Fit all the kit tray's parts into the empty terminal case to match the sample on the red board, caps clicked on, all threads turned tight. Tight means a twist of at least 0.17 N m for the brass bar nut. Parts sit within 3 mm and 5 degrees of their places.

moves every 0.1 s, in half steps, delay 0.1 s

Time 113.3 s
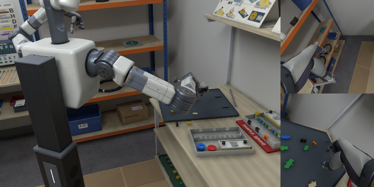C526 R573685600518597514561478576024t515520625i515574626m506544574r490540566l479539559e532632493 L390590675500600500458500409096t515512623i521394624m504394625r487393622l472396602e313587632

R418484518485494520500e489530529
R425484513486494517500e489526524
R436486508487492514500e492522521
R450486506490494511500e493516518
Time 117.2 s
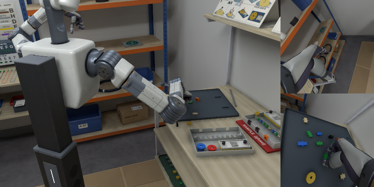C526 R550701604500600500557500582012t515528624i515565625m506544571r490540563l479540557e523649501 L390590675500600500458500409096t515512623i521394624m504394625r487393622l472396602e313587632

R502456499m500500497r500500497l501501498
R506422493500496500500m500500497r500500497l501501498
R513408479500490500500
R535416446500486500500m500500497r500501497l500500498
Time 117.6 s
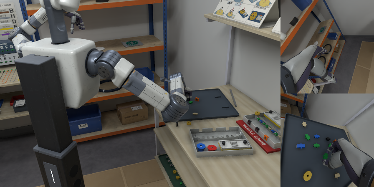C526 R550691603500600500556500583012t515528624i515566625m507544568r490540560l479540555e525646500 L390590675500600500458500409096t515512623i521394624m504394625r487393622l472396602e313587632

R554440413498484501500
R567468393498480501500m500500497r500501498l500500498
R569484392501478502500
R558496412501482502500m500501498r499501498l500501498e520376439
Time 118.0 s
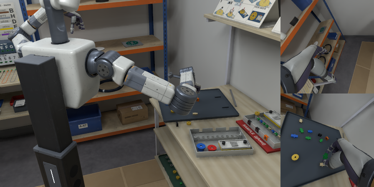C526 R560681586500600499545500589011t515528624i515566625m507544565r490541558l479540552e532629486 L390590675500600500458500409096t515512623i521394624m504394625r487393622l472396602e313587632

R546496434500488500500
R533498451500490500500e508424479
R530500454500490500500r500502499e494480476
R534502444500488500500e475534463
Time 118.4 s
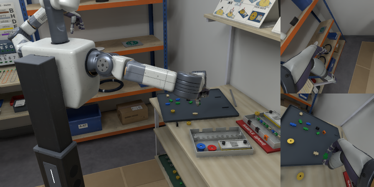C526 R570680572500600500536500593012t515528624i515566625m507545563r490542556l478541551e534607476 L390591675500600500458500409096t515512623i521394624m504394625r487393622l472396602e313588632

R551502417499484503500e460566452
R565502393499478503500e459564457
R574500383500474500500e466550467
R573500386499474498500e477534482
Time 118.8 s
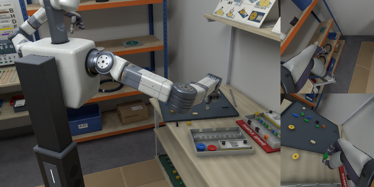C526 R581680554499600500523500597012t515528624i515566625m507545563r490543556l478541551e527619468 L390590675500600500458500409096t515512623i521394624m504394625r487393622l472396602e313588632

R573502386499476498500e489520494
R573504386498476501500
R573510386498478501500
R570520394500480500500
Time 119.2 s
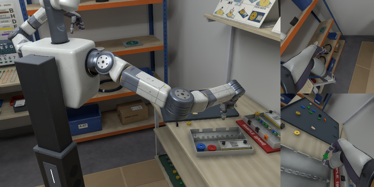C526 R595681531499600501508499600012t515528624i515566625m507545563r490543556l478541551e526622468 L390590675500600500458500409096t515512623i521394624m504394625r487393622l472396602e313587632

R552542419499484498500
R535556446497488499500
R516558476
R506546493
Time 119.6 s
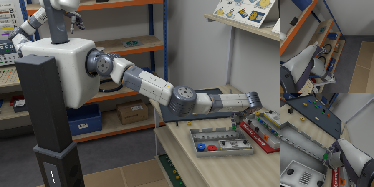C526 R602689519499600501500499600012t515528624i515566625m507545563r490543556l478541551e529623475 L390590675500600500458500409096t515512623i521394624m504394625r487393622l472396602e313587632

R500526500
hold
hold
hold
R501500502500498500500
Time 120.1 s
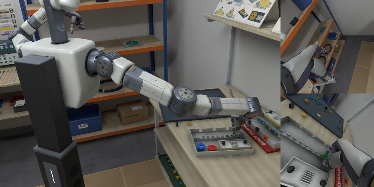C526 R603693519500600500500500600012t515528624i515566625m507545563r490543556l478541551e530626479 L390590675500600500458500409096t515512623i521394624m504394625r487393622l472396602e313587632

R500504500
R499508498502500499500
R497510497
R497508499
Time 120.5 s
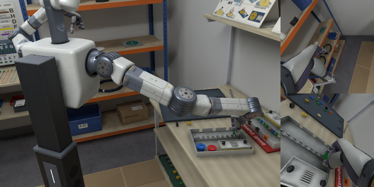C526 R603694518500600500499500600012t515528624i515566625m507545563r490543556l478541551e530627479 L390590675500600500458500409096t515512623i521394624m504394625r487393622l472396602e313587632

R500506500
hold
R500506500
R500510500
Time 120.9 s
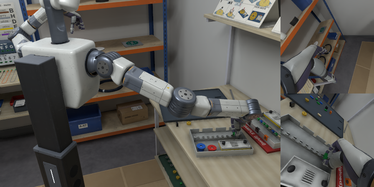C526 R602695518500600501499499600012t515528624i515566625m507545563r490543556l478541551e530627479 L390590675500600500458500409096t515512623i521394624m504394625r487393622l472396602e313587632

R500512500
R500508500
hold
R500502500
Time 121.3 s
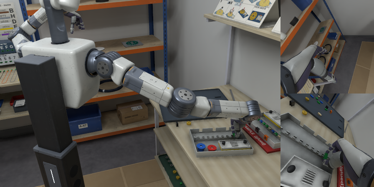C526 R602697518500600501499499600012t515528624i515566625m507545563r490543556l478541551e530628481 L390590675500600500458500409096t515512623i521394624m504394625r487393622l472396602e313587632

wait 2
R500498500t501515496i502485496
Rt500507498i501493498
R500496500t500499500i500501500
R500492500t500497500i500503500
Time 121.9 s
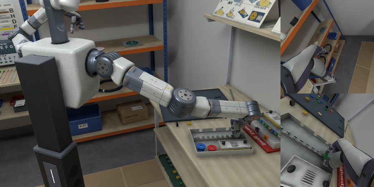C526 R602697518500600501499499600012t515528624i515566625m507545563r490543556l478541551e530628480 L390590675500600500458500409096t515512623i521394624m504394625r487393622l472396602e313587632

R500472500t500496500i500504500
R497452503500502500500t500492500i500507500m500499504r500499502l500499502
R487436516500508500500t500494500i500505500m500500506r500498506l500498505
R473428533500516500500m500500506r500498504l500499504e476482439
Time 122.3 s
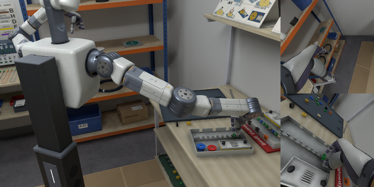C526 R602691519500600501500499600021t515522624i515572625m507544565r490543557l478541552e529624475 L390590675500600500458500409096t515512623i521394624m504394625r487393622l472396602e313587632

R452440560500526500500m500500506r500497504l501498503e466496436
R433460586500534500500m500499505r500498504l501499504e462504442
R419482605501540502500e468502455
R414492613503544501500e481494471
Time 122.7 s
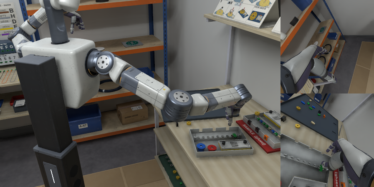C526 R594681529500600500515500599024t514520624i515574625m507544572r490540562l479539556e523624465 L390590675500600500458500409096t515512623i521394624m504394625r487393622l472396602e313587632

R412498614503548501500m500500501r500500502e492496486
R411502612503550501500l500500501e492528508
R414500609503550501500r500501501e499546529
R417498610500554500500r500501501e512544547
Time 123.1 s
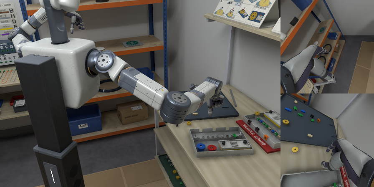C526 R577680551500600500545500589024t514519624i515574625m507543574r490539565l479539559e521624462 L390590675500600500458500409096t515512623i521394624m504394625r487393622l472396602e313588632

R418500607500554500500e523536564
R423500603500554500500e520550583
R423500603502552499500e508572605
R421500608502554499500e494594631
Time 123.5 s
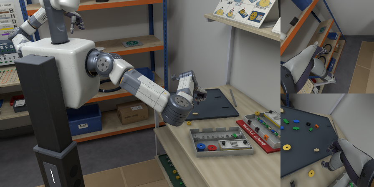C526 R559680575500600500576500565024t514519624i515574625m507543574r490540566l479539559e524637480 L390590675500600500458500409096t515512623i521394624m504394625r487393622l472396602e313587632

R416500613500552500500
R413498616500550500500
R412500614500548500500
R413508612500544500500
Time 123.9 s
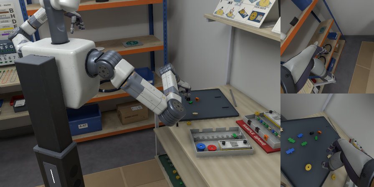C526 R545680594500600501592500538024t514519624i515574625m507543574r490540566l479539559e521652503 L390590675500600500458500409096t515512623i521394624m504394625r487393622l472396602e313588632

R420524602500538500500
R438548579497530499500
R462566547497522499500
R485564520500514500500
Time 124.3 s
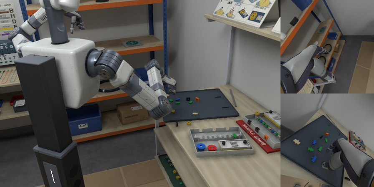C526 R530685614500600500599500513024t515519624i515574625m507543574r490540566l479539559e509660530 L390590675500600500458500409096t515512623i521394624m504394625r487393622l472396602e313587632

R495548504
R501526497
hold
hold
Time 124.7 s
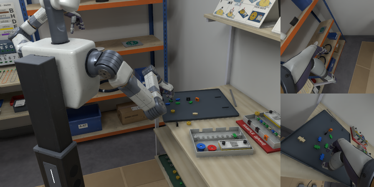C526 R528694616500600500600500506024t514519624i515574625m507543574r490540566l479539559e504663533 L390590675500600500458500409096t515512623i521394624m504394625r487393622l472396602e313588632

hold
R503512501500502500500
R505524502e501498502
R503532503
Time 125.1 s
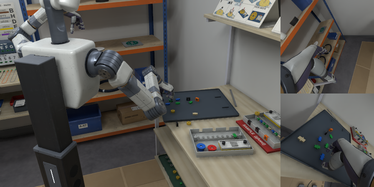C526 R528696617500600500600500506024t514519624i515574625m507543574r490540566l479539559e504663533 L390590675500600500458500409096t515512623i521394624m504394625r487393622l472396602e313588632

R503530503
R500524500
R500514500
hold
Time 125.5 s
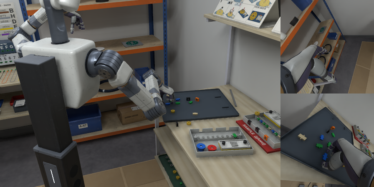C526 R529701617500600500600500506024t514519624i515574625m507543574r490540566l479539559e504664532 L390590675500600500458500409096t515512623i521394624m504394625r487393622l472396602e313587632

R500504500
hold
R500504500498500501500t501500500
hold
hold
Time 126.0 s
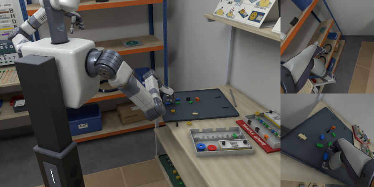C526 R529701617500600500600500505024t515520624i515574625m507543574r490540566l479539559e503664532 L390590675500600500458500409096t515512623i521394624m504394625r487393622l472396602e313587632

Rt500510500i500490500
Rt501506499i501494499
Rt501513498i502487498m500500497r500500497l501501498
Rt502517495i503483495
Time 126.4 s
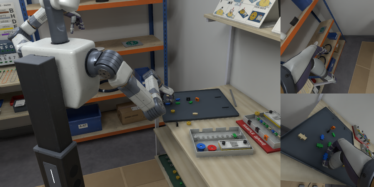C526 R529701617500600500600500505015t515526624i515568625m507543574r490540566l479539559e503664532 L390590675500600500458500409096t515512623i521394624m504394625r487393622l472396602e313587632

R500492500t501515496m500500497r500500497l501500497
R500470500m500500497r500500497l500500497
R503440497500496500500m500500497r500500497
R506416493500488500500m500500497r500500497l500500498
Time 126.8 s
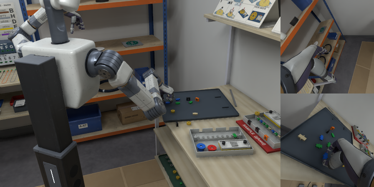C526 R529696617500600500600500506011t515528623i516566625m507543569r490540561l479539555e504663533 L390590675500600500458500409096t515512623i521394624m504394625r487393622l472396602e313587632

R519412472500480500500m500500497r500500497l500501498
R540424441500472500500e559472431
R562450412500466500500m500500497r500501497l500501498e567466388
R575472396501462502500e566456360
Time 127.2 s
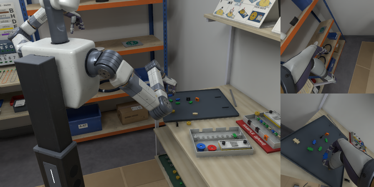C526 R535682607501600500597499523011t515528623i516566625m507543566r490540558l479540553e514658521 L390590675500600500458500409096t515512623i521394624m504394625r487393622l472396602e313588632

R577488391499458503500
R575496391498454501500m500501498r499501499l500501499
R575498391500452500500
R573500392501450502500e516410349
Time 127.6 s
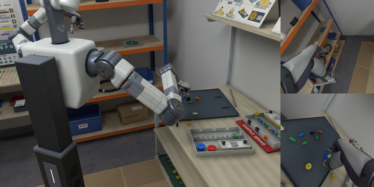C526 R550680585500600499586500552012t515528623i516566625m507544563r490542557l478541552e524644490 L390590675500600500458500409096t515512623i521394624m504394625r487393622l472396602e313588632

R573498392501450502500m500501499r500502499e492428371
R577500391501450502500e478442388
R576500393502450499500e474450409
R578498392502450499500e474460429
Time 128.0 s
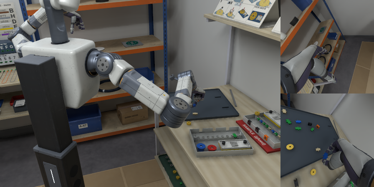C526 R562680567499600500567501574012t515528623i516566625m507545562r490543556l478542551e522634472 L390590675500600500458500409096t515512623i521394624m504394625r487393622l472396602e313588632

R577498391500450500500e476476449
R577500391500452500500
R575502391500452500500
R577502391500454500500
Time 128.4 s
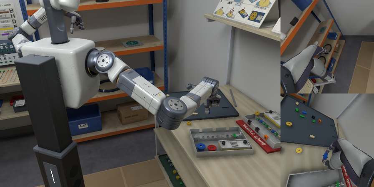C526 R579680543499600500535500594012t515528623i516566625m507545562r490543556l478542551e517628460 L390590675500600500458500409096t515512623i521394624m504394625r487393622l472396602e313587632

R576506393500456500500
R573514397500462500500
R560530413499468498500
R541552439499474498500
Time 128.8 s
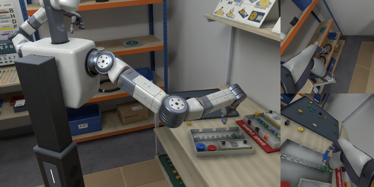C526 R592681525499600501512499599012t515528623i516566625m507545562r490543556l478542551e520628463 L390590675500600500458500409096t515512623i521394624m504394625r487393622l472396602e313587632

R522560466497482499500
R509556485498490501500
R503538497t502513497l500500499
R500520500499498498500
